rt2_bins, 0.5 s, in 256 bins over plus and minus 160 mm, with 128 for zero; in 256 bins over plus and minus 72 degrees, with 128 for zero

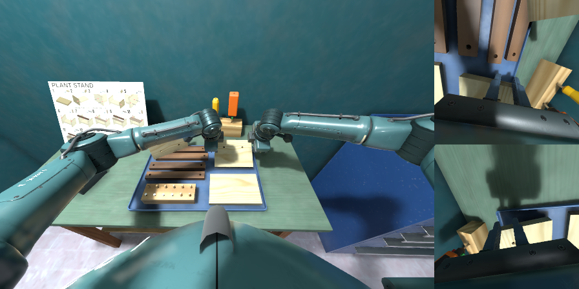R 546 -160 73, 41 1 -91, -91 1 -41, 25. L 550 20 69, 40 -1 -91, 91 0 40, 25. Base. Head 0 45. Camera 110 0 519, 71 0 -71, 0 -100 0

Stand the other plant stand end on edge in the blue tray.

0 109 132 147 128 80 128 196 111 132 149 127 79 129 197 128 128 128 128 128
